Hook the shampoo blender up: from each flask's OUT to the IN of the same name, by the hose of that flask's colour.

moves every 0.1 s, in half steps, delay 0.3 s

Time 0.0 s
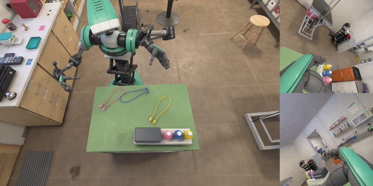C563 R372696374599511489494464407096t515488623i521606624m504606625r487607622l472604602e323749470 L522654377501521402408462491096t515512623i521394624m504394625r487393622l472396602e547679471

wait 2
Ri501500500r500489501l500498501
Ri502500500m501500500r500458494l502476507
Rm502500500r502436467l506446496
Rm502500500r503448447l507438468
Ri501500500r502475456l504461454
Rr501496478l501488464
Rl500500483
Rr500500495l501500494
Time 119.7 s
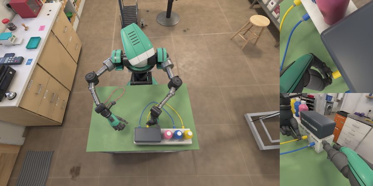C563 R451761319538591515547495412000t565595580i523580605m505584611r486579606l469568592e383735406 L505766316434574487426433497001t514466625i526450625m506449625r490457556l478458551e560738391

R511476448495522474500 Lt503485496i497504499m504504498r500501502l501501502
R515486444494522473500 Lt503488497i498505498m502503498r500502504l501501503
R516494441494524473500 Lt502486496m499504498l501501503
R518502439492524473500 Lt502484495m499505497r500501503
R517514443492524473500 Lt502483495i498507498m499506497
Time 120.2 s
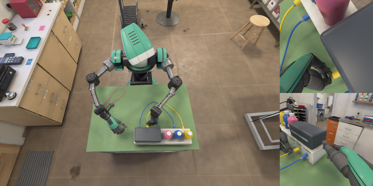C563 R454755309554584506533486407000t565595580i523580605m505584611r486579606l469568592e385736404 L504766315434574487426433497001t513466625i524450626m506450625r490457557l478459552e560737391

R515522448494524473500 Lt503482494i498508497m500507496
R512534452495522474500e517526490 Lt503481494
R512544454495520476500 Lt502483495i498506498m499506497r500500499
R511542462496516484500 Lt502486496i499504498m499504498r500499500
R512534468497510490500 Lr500500501
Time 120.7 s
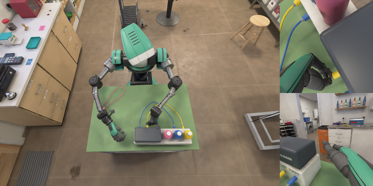C563 R459756294572569489509476403000t565595580i523580605m505584611r486579606l469568592e390742400 L504766315434574487426433497002t514467626i524451625m506449626r490459561l479460555e560737391

R517524474 Lm500505498l500500501
R525526476
R537526475
R547532474
R554526481
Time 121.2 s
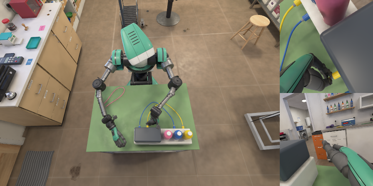C563 R462765284578559479495472404000t565595580i523580605m505584611r486579606l469568592e397749397 L505766315434574487426433497002t514467626i524452625m507449626r490459561l479460555e560737391

R553516491
R545510504
R534506510
R518504514
R510500511
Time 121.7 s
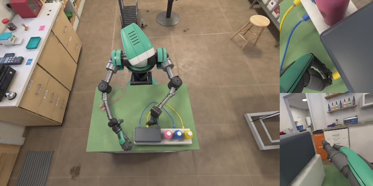C563 R474771279578559479495472404000t565595580i523580605m505584611r486579606l469568592e409751392 L505766315434574487426433497002t514468626i524452625m507450626r490459562l478460556e560737391

R503500508
hold
hold
Rt503498501
L498500498
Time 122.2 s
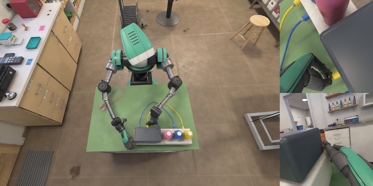C563 R479772282578559478494472404000t563597579i523581605m505584611r486579606l469568592e408751392 L504767315434574487426433497002t514468626i524452625m507450626r490459562l478460556e560737391

R503500506i501499499 L497500494
R503500508t504497501e492490501 L499500492
R503500510 L498498488
R503500510t505496501i500497499 L500498486
R505500509t506496501i500495499 L500498484
Rt508495502i500493498 L500498482
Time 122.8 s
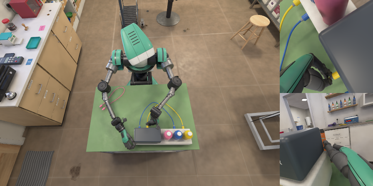C563 R479772282578559478494473404000t562597579i523583605m505584611r486579606l469568592e407750393 L504767315434574487426433497002t513468626i524452625m507450626r490459562l478460556e559737390

R507500507t508495502i500491498 L497498480
Rt509494502i500489497 L498500484
Rt509493502i500488497 L498498486
Rt510492503i499487496
Rt511492503i499485496
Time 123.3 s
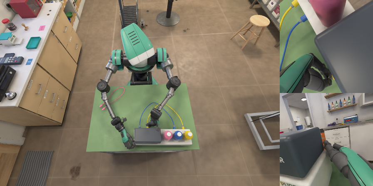C563 R478772283578558479494473404000t561598579i524587606m505584611r486579606l469568592e406749393 L505767312434574488426433497002t512468626i523453625m507450626r490459562l478460556e557736390

R509500509496498503500t510493503i499484496
Rt510492503i500483495
Rt511492503i500483495m501500500
Rt512491503i500482494
Ri500481493
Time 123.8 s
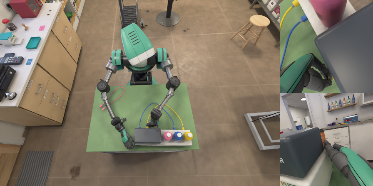C563 R478772283579558479493474404000t561598579i523587606m505584611r486579606l469568592e406749393 L505767312434574488426433497002t512468626i523453624m507450626r490459562l478460556e556736390

Rt511492503i499481493
Ri499480492m499500500
Ri499480492
Rt511492504i499480492
Rt511491504i499480492
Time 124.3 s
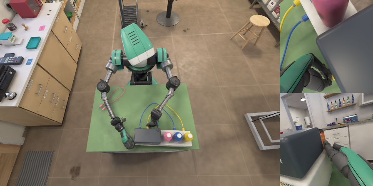C563 R478772282579558479493474404000t562597579i524585606m505584611r486579606l469568592e406749393 L505767311434574487426433497001t512468626i523453624m507450626r490459562l478460556e556736390

Rt512490504
Ri500481491
Ri500481491
hold
Rt512490504
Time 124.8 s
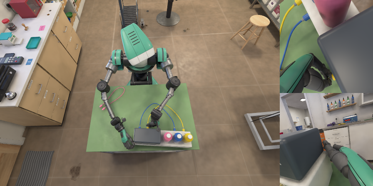C563 R478772282579557479493474404000t563596579i523582605m504584611r486579606l469568592e406749393 L505767311434574487425433497001t511468626i523453624m507450626r490459562l478460556e556736390

hold
R516502512
Rt512489503
Ri500483493
Rt511490503
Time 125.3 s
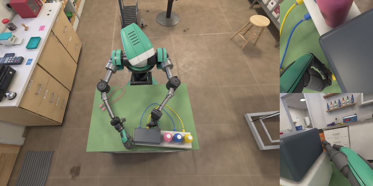C563 R477772282579557478492474404000t565596580i523580604m504584611r486579606l469568592e406750393 L506767311434574487425433497002t511468626i523453624m507450626r490459562l478460556e556736390

Ri499484493
Rt510491504
Ri499485494
hold
Rt510491503
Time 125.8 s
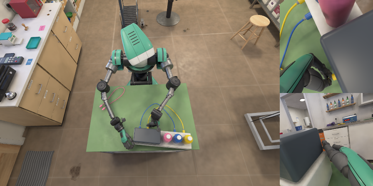C563 R477772282579557478492474404000t565595580i524579604m504584611r486579606l469568592e406750393 L506767311434574487425434497002t512468626i523453625m507450626r490459562l478460556e556736390

Rt510491503i500486494
Ri500486495
Rt510491503i500487495
hold
hold
